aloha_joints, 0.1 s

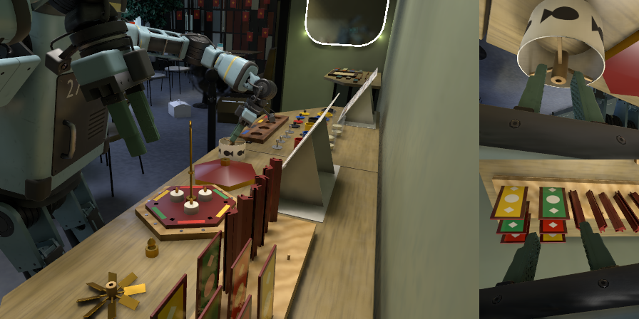R joints 148 83 -119 134 90 -85 -130, 363 -361 313, 33 0 -94, -1 100 0, 48. L joints 94 52 -104 76 -76 95 -154, 412 397 80, -50 -3 -87, 7 -100 0, 30. Torso joints 497. Base. Camera 532 -796 468, -7 93 -37, 99 9 4
[1.632, 0.908, -1.824, 1.327, -1.332, 1.650, -2.680, 0.27, 2.587, 1.440, -2.077, 2.338, 1.579, -1.492, -2.271, 0.44, 0.497, 0.000, 0.000, 0.000]

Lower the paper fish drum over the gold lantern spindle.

[1.632, 0.907, -1.824, 1.326, -1.332, 1.650, -2.680, 0.00, 2.587, 1.440, -2.077, 2.337, 1.579, -1.492, -2.271, 0.44, 0.497, 0.000, 0.000, 0.000]
